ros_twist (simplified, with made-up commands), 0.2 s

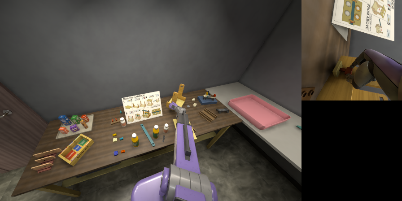R 723 -350 68, 57 -53 -63, 75 65 13, 2, tips 15 32 121, 15 66 122, 7 33 70, -8 29 64, -17 31 57. Base. Camera 35 144 897, 70 -23 -67, -31 -95 0

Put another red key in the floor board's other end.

twist: {linear: {x: 0.011, y: 0.008, z: -0.006}, angular: {x: -0.17, y: 0.21, z: -0.04}}
gripper: {position: 0.000}
thumb: {thumb_x: 0.000, thumb_y: 0.000, thumb_z: 0.000}
index: {index_x: 0.000, index_y: 0.000, index_z: 0.000}
middle: {middle_x: 0.000, middle_y: 0.000, middle_z: 0.000}
ring: {ring_x: 0.000, ring_y: 0.000, ring_z: 0.000}
little: {little_x: 0.000, little_y: 0.000, little_z: 0.000}
cmd_vel: {linear: {x: 0.000, y: 0.000}, angular: {z: 0.00}}
